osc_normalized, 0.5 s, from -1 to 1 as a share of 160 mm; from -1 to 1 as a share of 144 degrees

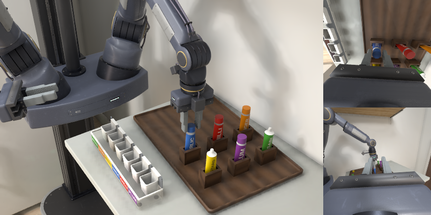R 418 -213 317, 42 90 15, 91 -42 0, 26. L 521 133 135, 0 0 -100, 16 99 0, 32. Base. Camera 1215 -418 782, -70 45 -55, 55 83 -2

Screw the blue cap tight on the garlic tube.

[0.000, 0.000, 0.000, 0.000, 0.000, 0.000, 0.53, 0.002, 0.001, 0.001, 0.001, 0.001, 0.430, 0.42, 0.000, 0.000, 0.000]
